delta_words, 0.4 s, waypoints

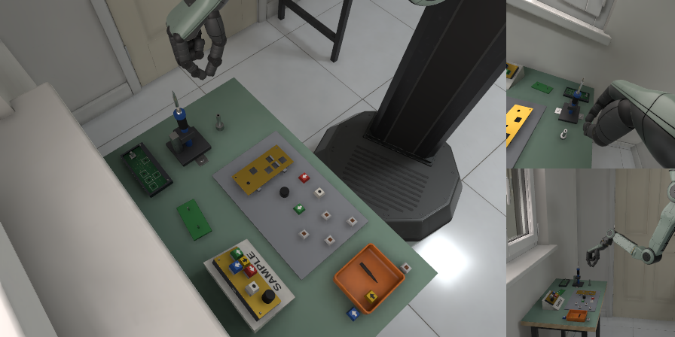R -104 549 520, 8 97 -22, -91 -2 -42, 0, tips 21 47 145, 23 64 146, 8 52 88, -14 49 78. Camera 1492, -1 88 48, 100 2 0

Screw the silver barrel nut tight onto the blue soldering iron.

R left 2 down 67 away 3 tipnear 18 ccw 1 tipright 9 open 8t498489504i498512504m500500502r500500502
